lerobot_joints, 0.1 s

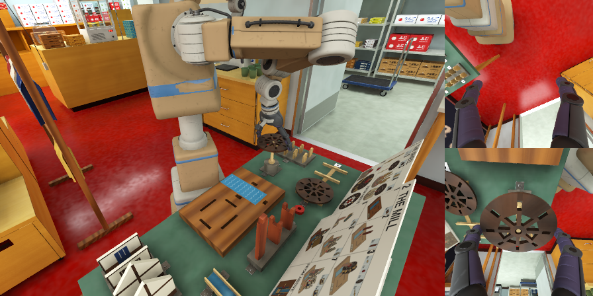R joints 92 28 -120 132 -61 -32 68, 296 -182 145, 23 12 -97, -49 87 0, 125, tips 0 -72 147, 0 70 148. L joints 142 45 -126 124 -73 30 73, 318 317 363, 0 0 -100, -1 100 0, 126, tips 0 75 146, 0 -74 147. Torso joints 618. Base. Camera -70 -834 597, 20 81 -55, 96 -27 -4
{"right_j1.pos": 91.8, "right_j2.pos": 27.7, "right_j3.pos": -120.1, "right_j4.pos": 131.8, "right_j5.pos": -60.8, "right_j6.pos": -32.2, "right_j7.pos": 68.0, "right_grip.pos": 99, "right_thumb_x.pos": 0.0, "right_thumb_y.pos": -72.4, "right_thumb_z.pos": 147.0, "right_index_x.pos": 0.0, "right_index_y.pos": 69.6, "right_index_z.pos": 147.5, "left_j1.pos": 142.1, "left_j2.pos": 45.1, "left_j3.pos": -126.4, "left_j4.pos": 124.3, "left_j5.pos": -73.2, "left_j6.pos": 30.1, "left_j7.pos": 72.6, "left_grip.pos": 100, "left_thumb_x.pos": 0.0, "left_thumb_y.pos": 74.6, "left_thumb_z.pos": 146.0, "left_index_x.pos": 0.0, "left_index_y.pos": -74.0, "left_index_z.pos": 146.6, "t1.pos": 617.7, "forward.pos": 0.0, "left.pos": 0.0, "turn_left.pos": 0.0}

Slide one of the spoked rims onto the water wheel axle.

{"right_j1.pos": 89.1, "right_j2.pos": 27.4, "right_j3.pos": -122.3, "right_j4.pos": 128.7, "right_j5.pos": -57.1, "right_j6.pos": -34.6, "right_j7.pos": 64.0, "right_grip.pos": 88, "right_thumb_x.pos": 0.0, "right_thumb_y.pos": -60.4, "right_thumb_z.pos": 150.7, "right_index_x.pos": 0.0, "right_index_y.pos": 52.2, "right_index_z.pos": 151.3, "left_j1.pos": 142.0, "left_j2.pos": 45.1, "left_j3.pos": -126.5, "left_j4.pos": 124.4, "left_j5.pos": -73.2, "left_j6.pos": 30.0, "left_j7.pos": 72.6, "left_grip.pos": 100, "left_thumb_x.pos": 0.0, "left_thumb_y.pos": 74.6, "left_thumb_z.pos": 146.0, "left_index_x.pos": 0.0, "left_index_y.pos": -74.0, "left_index_z.pos": 146.6, "t1.pos": 618.5, "forward.pos": 0.0, "left.pos": -0.1, "turn_left.pos": 0.0}
